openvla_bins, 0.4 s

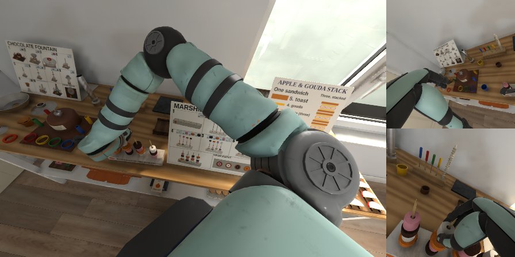R -296 53 541, -37 50 78, 30 -73 61, 18, tips 14 23 104, 18 53 105, 4 54 105. L -349 -52 122, -7 62 78, 62 64 -45, 81, tips 13 10 103, 18 -89 104, 3 -90 105. Base. Head -39 47. Camera 604, 7 -62 -78

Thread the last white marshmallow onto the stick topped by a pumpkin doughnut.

126 133 135 128 128 128 9 128 128 128 128 128 128 128 128 128 128 128 128 128 128 128 255 128 128 128 128 128 128 128 128 128 128 128 128 128 128
